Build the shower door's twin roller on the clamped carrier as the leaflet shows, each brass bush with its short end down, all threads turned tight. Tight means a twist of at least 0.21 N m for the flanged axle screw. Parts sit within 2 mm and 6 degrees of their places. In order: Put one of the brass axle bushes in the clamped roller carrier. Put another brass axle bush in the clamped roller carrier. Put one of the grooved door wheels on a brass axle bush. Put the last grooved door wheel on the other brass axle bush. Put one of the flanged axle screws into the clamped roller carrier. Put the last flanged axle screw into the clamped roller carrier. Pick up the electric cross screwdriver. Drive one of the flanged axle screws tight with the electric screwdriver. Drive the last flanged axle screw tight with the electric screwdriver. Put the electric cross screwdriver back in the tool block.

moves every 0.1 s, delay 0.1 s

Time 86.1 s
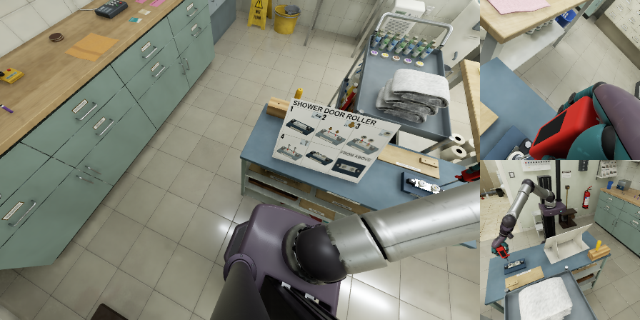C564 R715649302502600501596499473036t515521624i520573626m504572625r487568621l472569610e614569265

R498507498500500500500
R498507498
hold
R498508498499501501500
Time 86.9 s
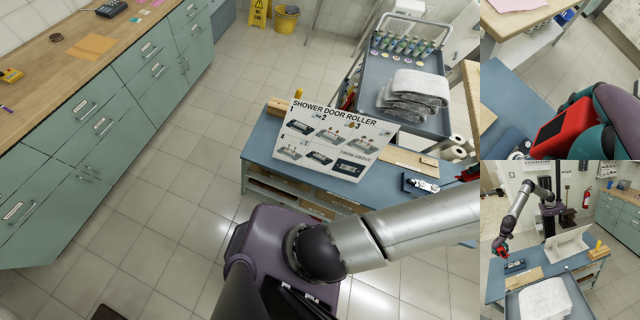C564 R715650302502600501596498472036t514521624i521572626m504573626r488569622l472569610e614569265

R498508499
R498508499500501500500
hold
hold
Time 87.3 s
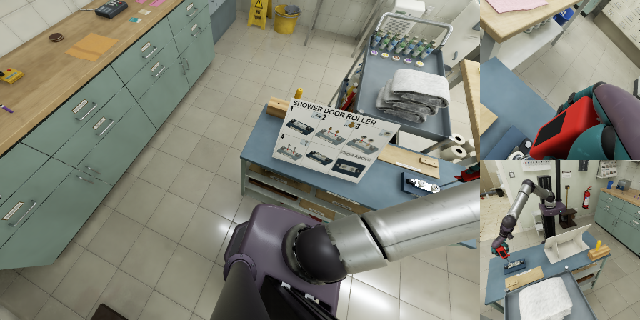C564 R715650302502600501596498471036t514521624i521572626m504573625r488569622l472569610e614569266

R498508498500501501500t501528492
hold
hold
R498507499500501501500
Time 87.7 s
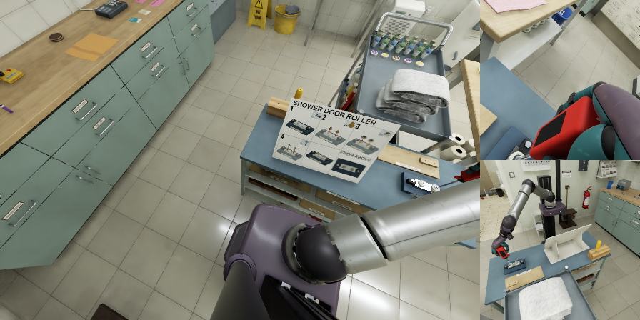C564 R715650302502600501596498471036t514521624i521572626m504573625r488569622l472569610e614569266

R498508499
hold
hold
R497508498500501500500t502528492
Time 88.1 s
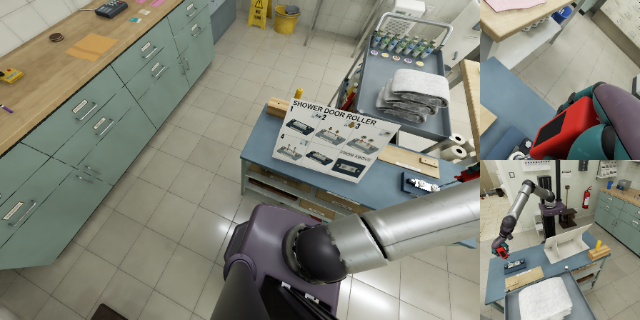C564 R715650302502600501595499470036t514521624i521572626m504573625r488569622l472569610e614570266

hold
R497508499
R498508499499501501500
R498508499
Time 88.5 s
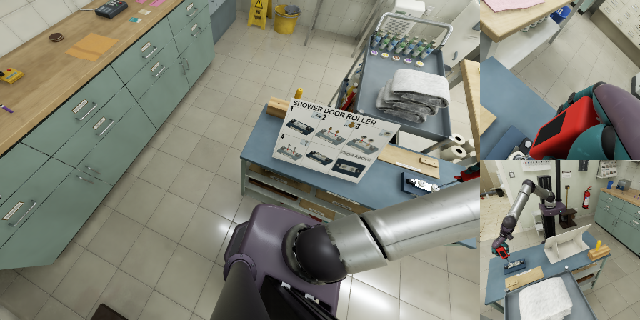C564 R715650302502600501595498469036t514521624i521572626m504573625r488569622l472569610e614570266

R498508499500501501500
hold
R498508498500501501500
hold
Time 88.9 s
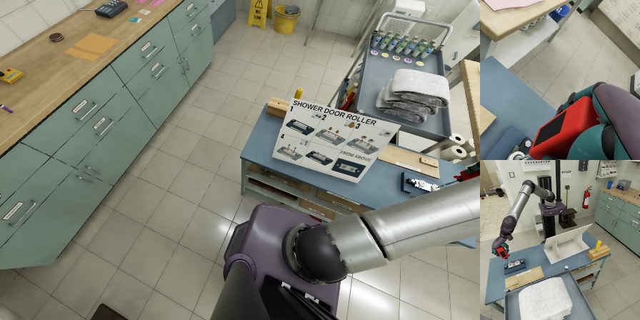C564 R715651302502600501595498468036t514521624i521572626m504573625r488569622l472569610e614570266

hold
R497508499500501500500t505528492
Rt513527493m499486496
Rt517527493i498486496m498485496
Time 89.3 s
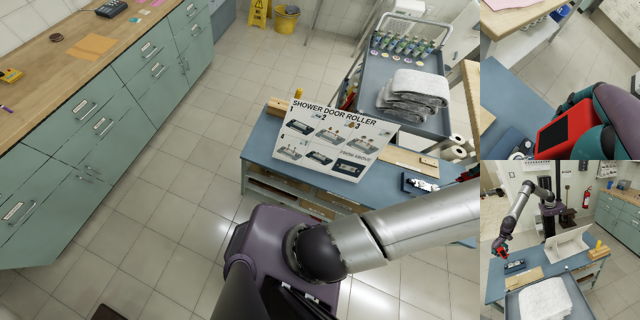C564 R715651302502600501595498469035t505523623i522571625m506576626r487570622l472569610e614570266

R499498499500500500500
Rt519527493
hold
Rt520528492
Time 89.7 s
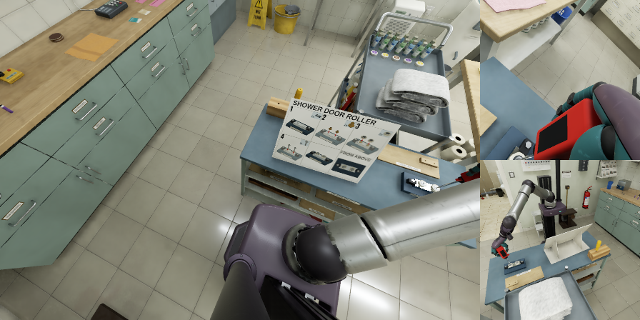C564 R715651302502600501596498471036t506522623i522570625m505575626r487570622l472569610e614570265

hold
R499499500500498500500t521529492i498486496
R498499500500491500500
R498499500500484499500t522529491
R497499500500480499500
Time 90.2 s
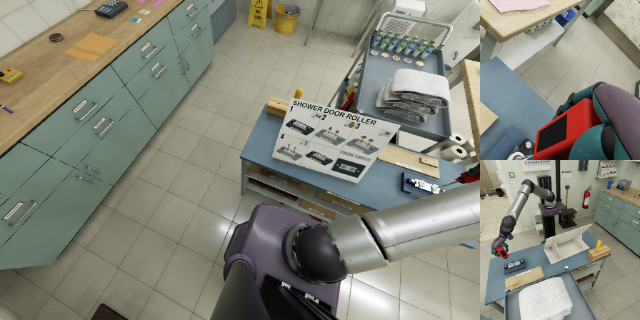C564 R715651302502600501597499478036t510522624i521571625m505575626r487569622l472569610e614569262

R497499501501479500500
R497499501501478500500
R498497500501482499500t512529491i498483495m499489496
R498495500r500502501
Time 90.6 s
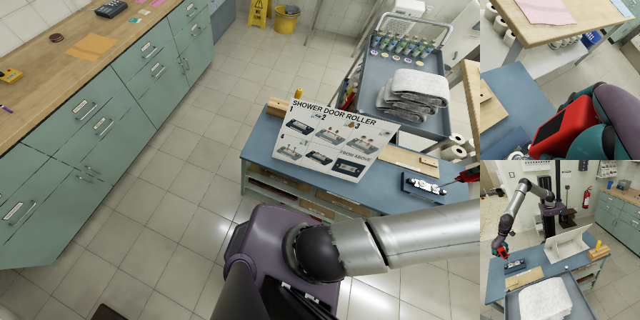C564 R714651302501600501600499504036t520522624i521573625m504572626r488564621l472569610e615568253

R498491500t505528491i499482495r500505502
R499486500m500491497r500507502
R495481505501500499500t503527491
R488477513501499499500
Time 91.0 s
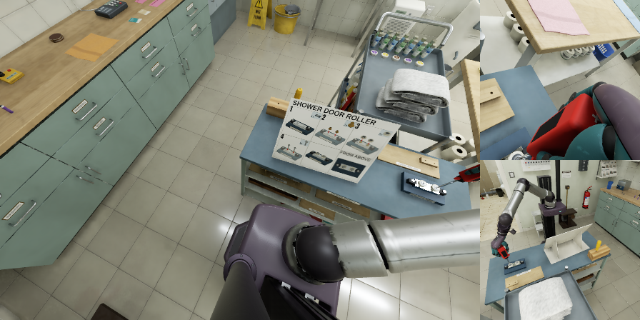C564 R714650302500600501599499511036t522522624i520573625m503572625r487565622l472569610e614567252

R478472525501497499500t497528491i501484496r500497499e487482510
R466477534500496500500
R461480541500495500500i501483496m501493498r500495498
R457477545500494500500
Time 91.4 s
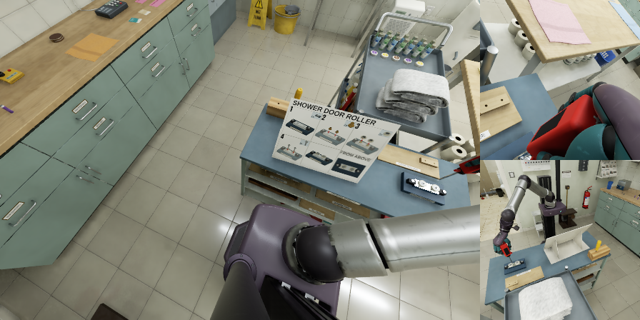C564 R707642311501600502599498514036t520522624i520573625m503572625r487567622l472569610e610561256

R455475546500493500500
R454475547500492501500
R454476546500492501500e481485515
R454476545500492501500e482486516
